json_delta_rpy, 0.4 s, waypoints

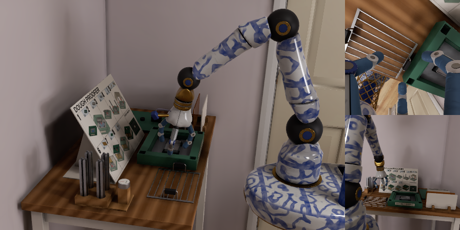R 480 -53 130, 18 -8 -98, -9 -99 7, 77, tips 0 -45 146, 40 23 147, -41 23 147. Base. Camera 399 1289 767, 6 -93 -36, -100 -8 4

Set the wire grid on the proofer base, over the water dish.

{"arm": {"position": {"x": -10.7, "y": 142.8, "z": -14.3}, "rotation": {"roll": -0.4, "pitch": -6.0, "yaw": -0.4}, "thumb": {"thumb_x": 0.0, "thumb_y": 0.2, "thumb_z": 0.0}, "index": {"index_x": 0.1, "index_y": 0.0, "index_z": -0.1}, "middle": {"middle_x": 0.3, "middle_y": -0.3, "middle_z": 0.0}}, "base": {"forward": 0.0, "left": 0.2, "turn_left": 0.0}}
